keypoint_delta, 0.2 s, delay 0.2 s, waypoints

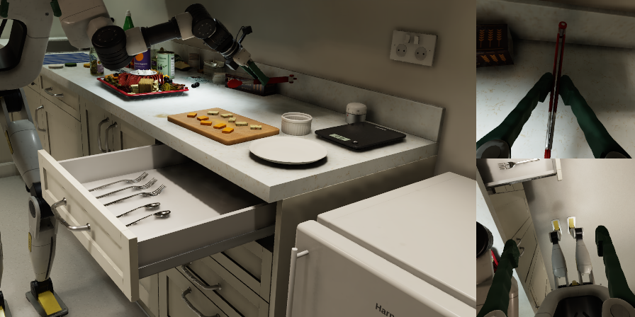R -553 113 1409, 0 100 0, -81 0 -59, 124. L 98 337 1749, 67 64 37, 49 0 -87, 10. Camera 1339, 1 34 94, 100 -4 0

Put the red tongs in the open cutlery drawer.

R500500500 L498498505517491453531497447
